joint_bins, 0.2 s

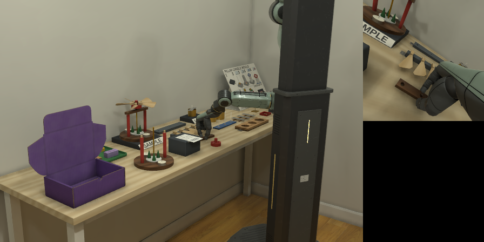R joints -66 -16 109 -30 -68 53, 306 297 19, 3 0 -100, 95 30 3, 6, tips 19 38 148, 21 73 150, 8 52 82, -13 49 73. Torso joints 754. Base. Camera -1748 1265 735, 89 -36 -27, -38 -93 0

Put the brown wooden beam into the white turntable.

128 128 132 129 125 126 0 128 128 128 128 128 128 128 128 126 128 129 127 128 128 128 128
